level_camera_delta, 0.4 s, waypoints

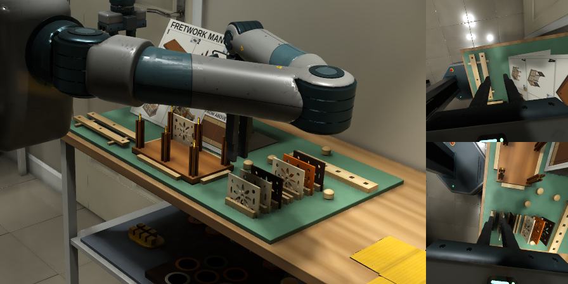R 82 616 1431, 0 100 1, 74 0 67, 23. L -225 580 1901, 0 100 0, 74 0 67, 38. Camera 747, 2 38 92, 100 -5 0

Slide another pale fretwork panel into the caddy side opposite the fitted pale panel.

R517518460500500500500 L500500500
